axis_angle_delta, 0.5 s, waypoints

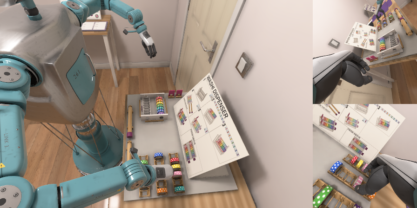R 510 -363 72, -2 15 -99, 99 12 0, 31, tips 15 15 124, 15 79 125, 6 43 74. L 430 293 215, 17 2 -99, -66 75 -9, 16, tips 16 -31 124, 24 -62 125, 6 -62 125. Base. Camera 470 -543 760, 1 63 -78, 100 2 4

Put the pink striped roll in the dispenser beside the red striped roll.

right position: 0.0 -0.1 -2.8; gripper: 3.2; thumb: 0.0 0.1 0.0; index: 0.0 -0.1 0.0; middle: 0.0 0.0 -0.1
left position: 0.0 0.0 0.0; gripper: 1.6; thumb: 0.0 0.0 0.0; index: 0.0 0.0 0.0; middle: 0.0 0.0 0.0
base: 0.0 0.0 0.0
